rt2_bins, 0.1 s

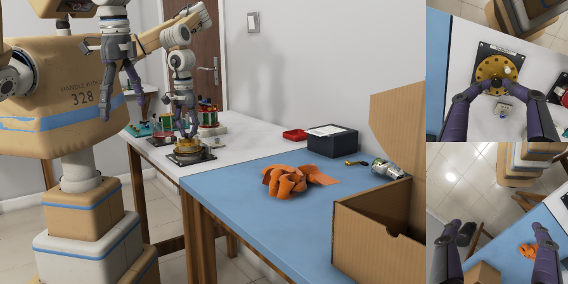R 335 -235 1083, 0 0 -100, 0 100 0, 126, tips 0 -74 146, 0 74 147. L 303 176 907, 0 0 -100, -91 42 0, 15, tips 0 16 145, 0 -16 146. Base. Camera 769 -939 1236, -31 91 -29, 95 31 -5

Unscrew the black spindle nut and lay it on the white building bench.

0 128 128 128 128 128 128 0 128 128 128 128 128 128 128 128 128 129 127 127 254 128 132 130 128 122 133 128 128 128
